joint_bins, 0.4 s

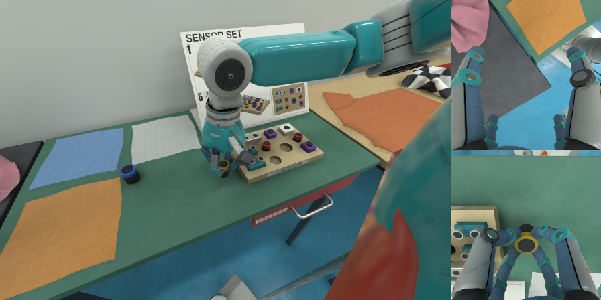R joints 30 46 -56 115 50 -90 39, 334 -227 843, 0 0 -100, 90 43 0, 24, tips 0 -18 123, 19 0 123, 0 20 123, -19 0 123. L joints 78 59 -74 103 -89 85 -42, 459 234 1050, 0 -1 -100, -21 -98 1, 126, tips 0 73 123, 73 0 123, 0 -73 123, -73 0 123. Torso joints 545. Base. Head -42 44. Camera 137 -55 1143, 53 -48 -70, -67 -74 0

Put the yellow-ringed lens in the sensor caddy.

116 167 143 157 145 133 122 20 128 128 128 128 128 128 128 128 128 128 128 128 128 128 128 128 128 128 128 255 128 128 128 128 128 128 128 128 128 128 128 128 128 128 128 128 128 128
